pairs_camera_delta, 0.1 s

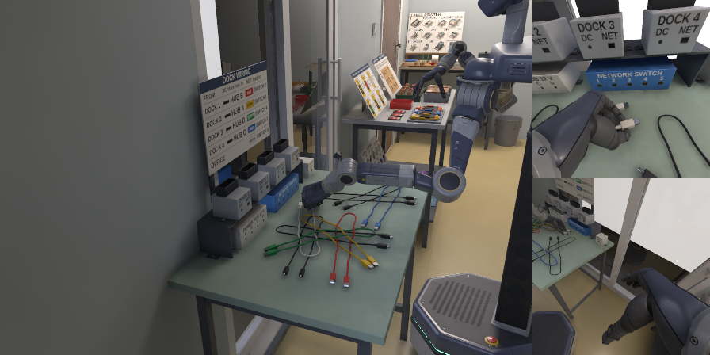R 730 -363 1939, -2 100 1, -98 -2 18, 96, tips 15 -12 123, 21 106 124, 4 106 125, -13 107 122, -28 104 102. L 172 94 1585, 11 59 80, 99 -1 -12, 7, tips 15 -31 124, 15 -62 126, 6 -44 75, -10 -40 66, -21 -39 60. Base. Camera 714, -6 -92 -38

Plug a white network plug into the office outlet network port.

R: position x=+0 y=+0 z=+0 | L: position x=+1 y=+2 z=+2 rotation rx=-0.1 ry=+0.1 rz=+0.0 grip=-5 thumb thumb_x=+0 thumb_y=-3 thumb_z=+0 index index_x=+1 index_y=+5 index_z=+0 middle middle_x=+0 middle_y=+0 middle_z=+0 ring ring_x=+0 ring_y=+0 ring_z=-1 little little_x=+0 little_y=+0 little_z=-1 | base forward=+0 left=+0 turn_left=+0.0
